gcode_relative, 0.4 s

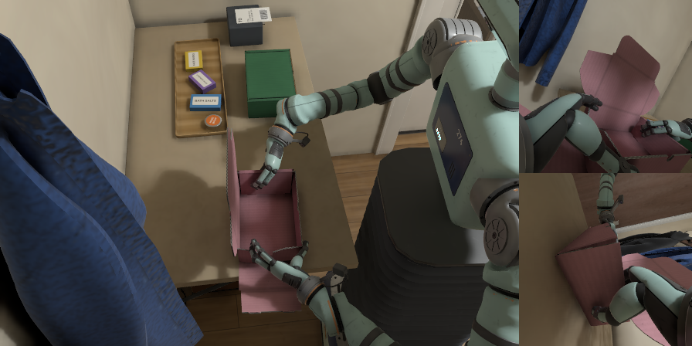R 463 -105 892, 56 28 -78, 5 93 37, 18, tips 13 24 104, 17 54 105, 3 56 104. L 414 89 927, 10 -97 -23, -98 -6 -18, 81, tips 16 20 98, 18 -99 99, 3 -99 100. Base. Camera 457 596 1881, 0 -59 -80, -100 1 -1

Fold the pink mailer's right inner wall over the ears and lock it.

T1 G91 G1 X0.4 Y0.1 Z-1.4 A-0.3 B-4.1 C-2.0 S3.2
T1 M100 (index) 0.1 -1.5 -0.7
T1 M100 (middle) 0.0 -1.2 -0.3
T2 G91 G1 X0.7 Y0.1 Z0.0
T2 M100 (thumb) 1.2 0.9 -0.3
